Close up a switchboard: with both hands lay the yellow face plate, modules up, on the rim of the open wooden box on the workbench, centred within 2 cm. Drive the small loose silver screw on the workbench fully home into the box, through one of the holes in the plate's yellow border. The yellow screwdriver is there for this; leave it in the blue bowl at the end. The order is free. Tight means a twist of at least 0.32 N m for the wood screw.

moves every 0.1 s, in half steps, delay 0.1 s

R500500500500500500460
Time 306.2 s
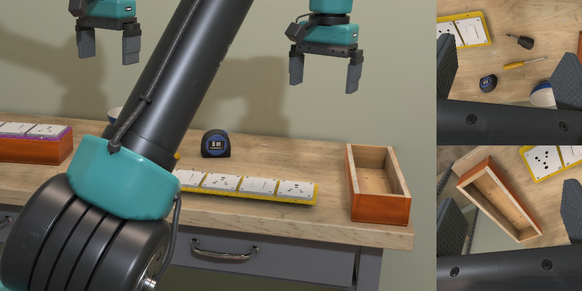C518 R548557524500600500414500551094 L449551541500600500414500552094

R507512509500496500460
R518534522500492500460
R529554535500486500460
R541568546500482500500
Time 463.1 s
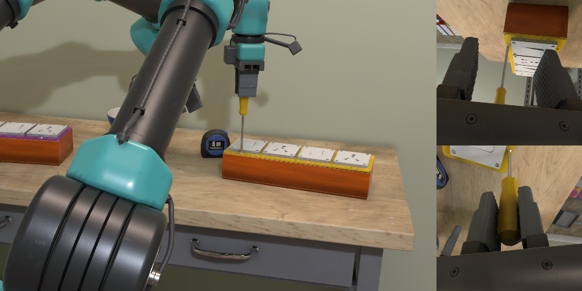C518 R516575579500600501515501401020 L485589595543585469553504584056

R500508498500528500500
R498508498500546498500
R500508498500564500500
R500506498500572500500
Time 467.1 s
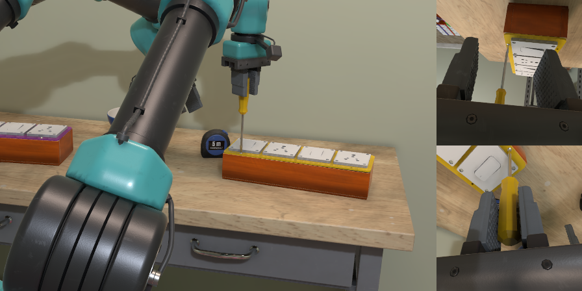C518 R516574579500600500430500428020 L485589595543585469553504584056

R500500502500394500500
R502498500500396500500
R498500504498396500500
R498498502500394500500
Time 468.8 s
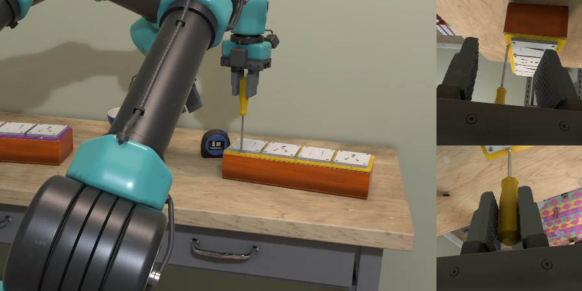C518 R516575580500600500589500455020 L485589595543585469553504584056

R500508500
hold
hold
hold
R498508500500532498500
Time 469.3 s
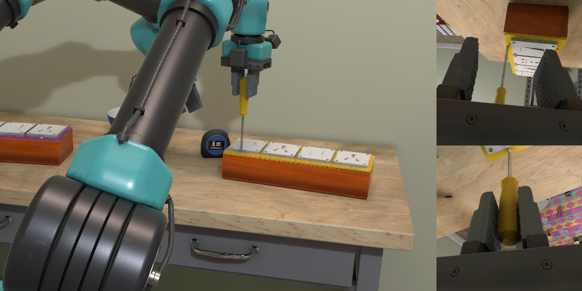C518 R516575580500600500588501453020 L485589595543585469553504584056

R500508500500560498500
R502508498500570500500
R502508500500570500500
R502508498500554500500
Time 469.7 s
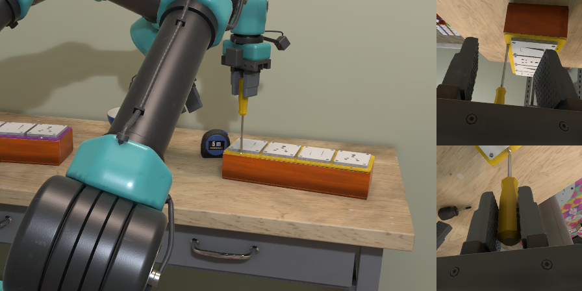C518 R516575580500600500567500426020 L485589595543585469553504584056

R500508498500536500500
R500508500498528500500
R500500500500500500500
hold
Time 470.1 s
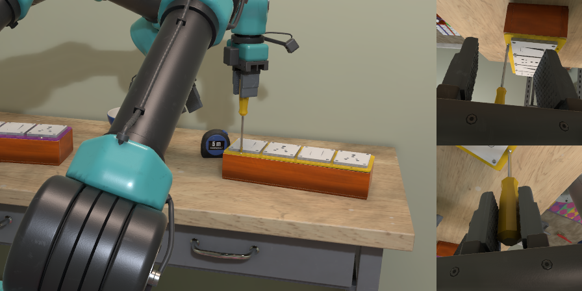C518 R516575580500600500542500409020 L485589595543585469553504584056

hold
hold
hold
hold
R500508502498504500500
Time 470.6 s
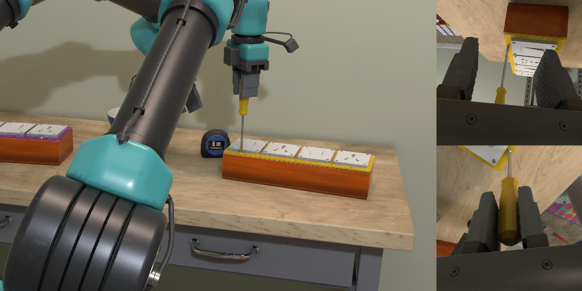C518 R516575579500600501546501411020 L485589595543585469553504584056

R500514502498508500500
R500514502498512500500
R500514500500516500500
R500514500500520500500
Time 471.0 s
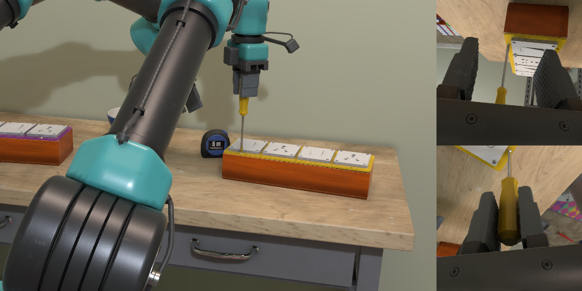C518 R516575580500600500541500409020 L485589595543585469553504584056

R500514500500520500500
hold
R498514500500506500500
hold
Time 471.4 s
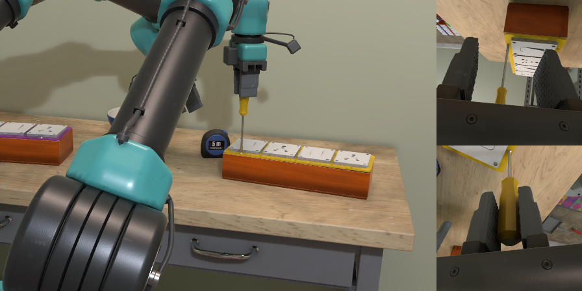C518 R516575580500600500532500405020 L485589595543585469553504584056

hold
hold
hold
R500514502498506502500
R500514502498508502500
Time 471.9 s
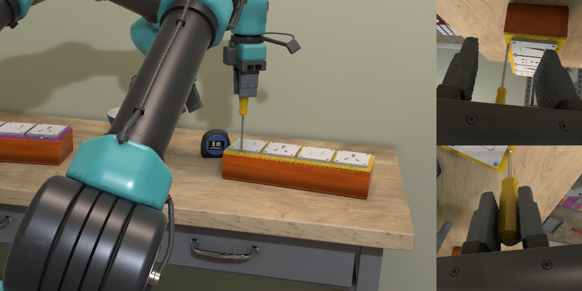C518 R516575580501600500531500405020 L485589595543585469553504584056

R498514500500508500500
R500514500500508500500
R502514500500508502500
hold
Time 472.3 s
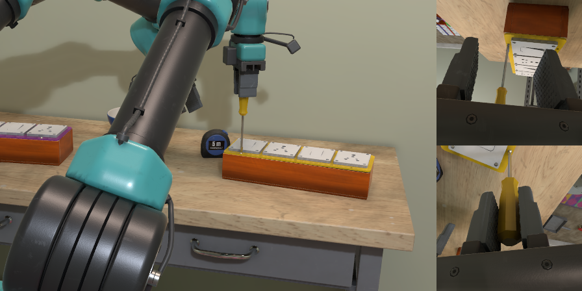C518 R516575580500600500527500404020 L485589595543585469553504584056

R498514500500504500500
hold
hold
hold
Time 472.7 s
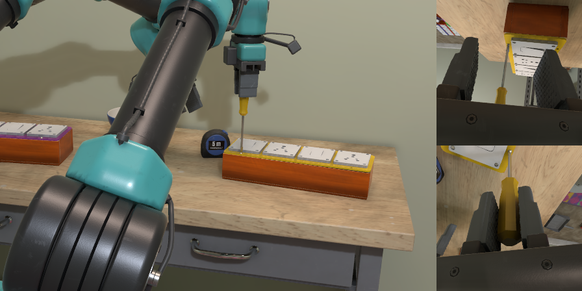C518 R516575580500600500526500403020 L485589595543585469553504584056

R498514500500504500500
R498514500500506500500
R500514500500506502500
R500514500500508502500
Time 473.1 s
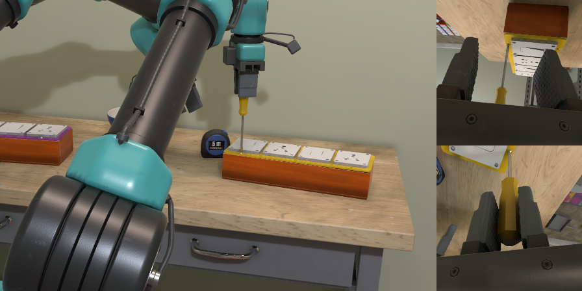C518 R516575580501600500524500403020 L485589595543585469553504584056

R498514500500510500500
R498514502498508500500
R500514502498506502500
hold
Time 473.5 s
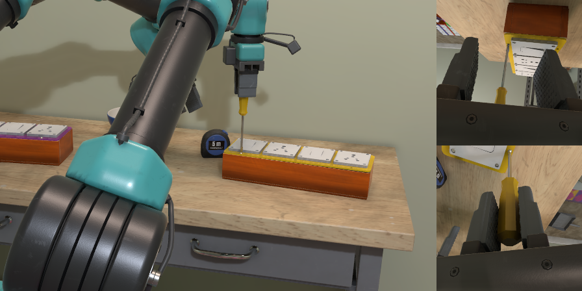C518 R516575580500600500520499402020 L485589595543585469553504584056

hold
hold
R498514500500504500500
hold
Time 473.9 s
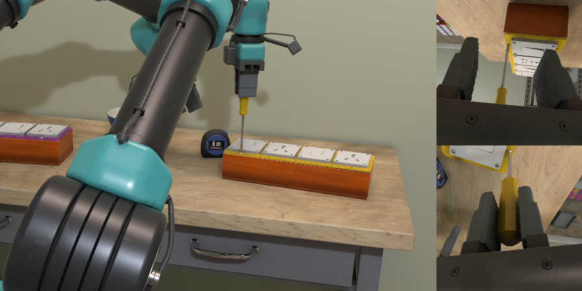C518 R516575580500600500519500402020 L485589595543585469553504584056

R498514500500506500500
R502514500500508502500
R502514500500510502500
R498514500500510500500
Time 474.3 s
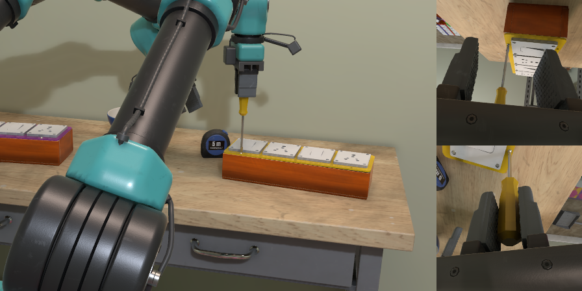C518 R516575580500600500516500401020 L485589595543585469553504584056

hold
hold
R500514500
hold
hold
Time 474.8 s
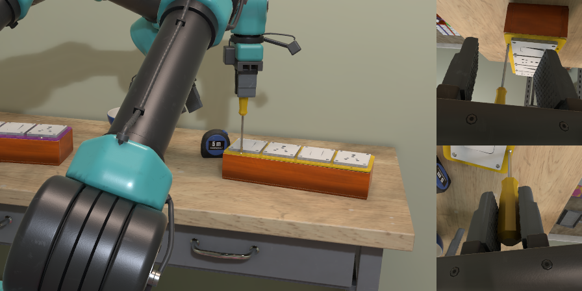C518 R516575580501600500514500401020 L485589595543585469553504584056

R502514500500504502500
hold
R498514500500506500500
R498514502498508500500
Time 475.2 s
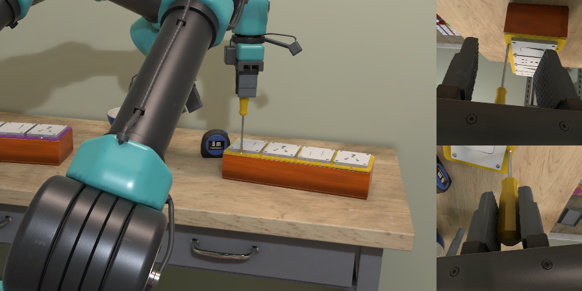C518 R516575579500600500513500401020 L485589595543585469553504584056

R498514502498510500500
R502514500500510502500
hold
R498514500500504500500
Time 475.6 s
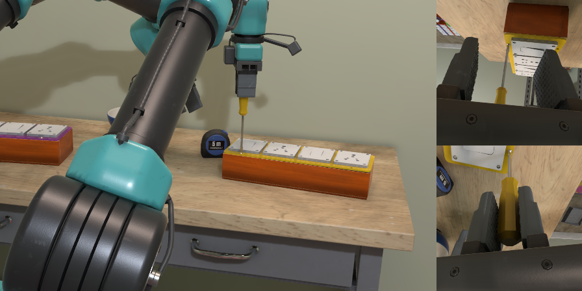C518 R516575580500600500508500400020 L485589595543585469553504584056

hold
hold
hold
hold
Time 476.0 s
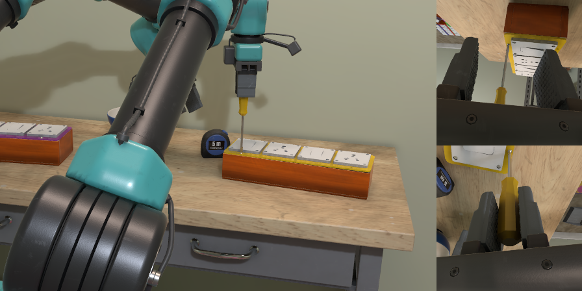C518 R516575579501600500507500400020 L485589595543585469553504584056

hold
R502514500500506502500
R502516500500508502500
R498514500500508500500
R498514500500508500500
R498514500500508500500
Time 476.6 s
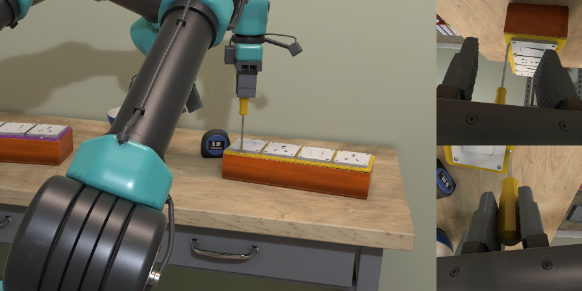C518 R516575579500600500505500400020 L485589595543585469553504584056

hold
hold
R500514500500504502500
hold
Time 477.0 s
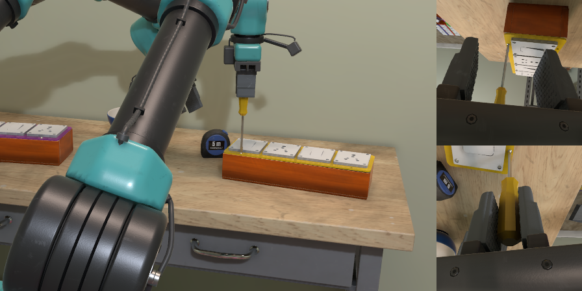C518 R516575579501600500502500400020 L485589595543585469553504584056

hold
R500514500
hold
hold
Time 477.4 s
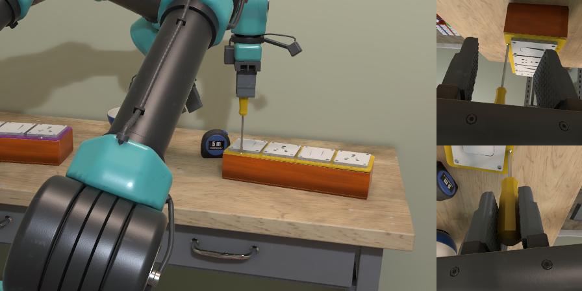C518 R516575579500600500502500400020 L485589595543585469553504584056

R498514502498504500500
R498514502498508500500
R498514500500514500500
R502514500500516502500
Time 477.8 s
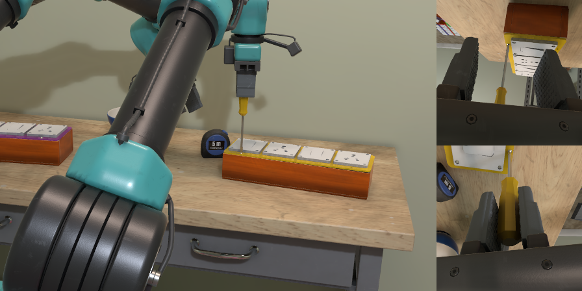C518 R516575580501600500499500400020 L485589595543585469553504584056

R502514500500516502500
R498514500500516500500
R498514500500514500500
R498514500500510500500
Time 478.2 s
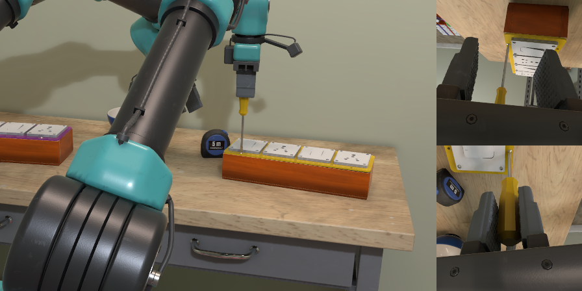C518 R516575579500600500490500401020 L485589595543585469553504584056

R502514500500508502500
hold
hold
hold
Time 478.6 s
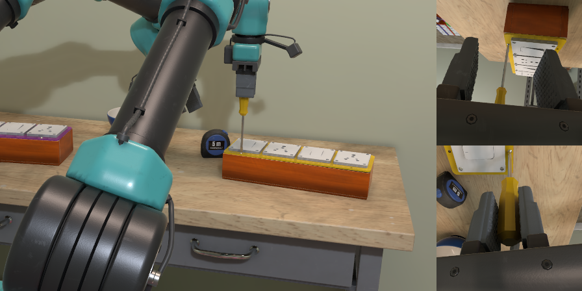C518 R517575579500600500486500401020 L485589595543585469553504584056

hold
hold
R498514500500510500500
R498514500500520500500
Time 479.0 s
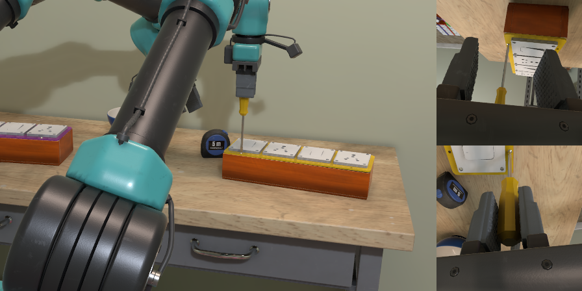C518 R516575579500600500484500401020 L485589595543585469553504584056

R498514500500528500500
R498514500500532500500
R498514500500534500500
R498514500500534500500
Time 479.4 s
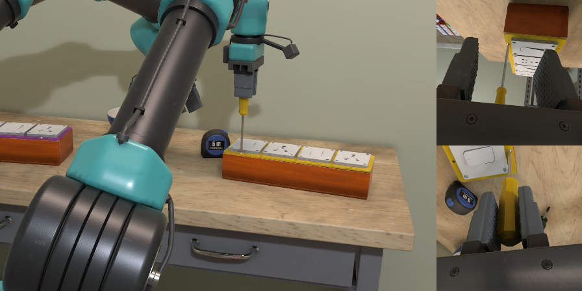C518 R516575579500600500466500406021 L485589595543585469553504584056

R502514500500530502500
R502514500500526502500
R500514500500522500500
R500514500500516500500
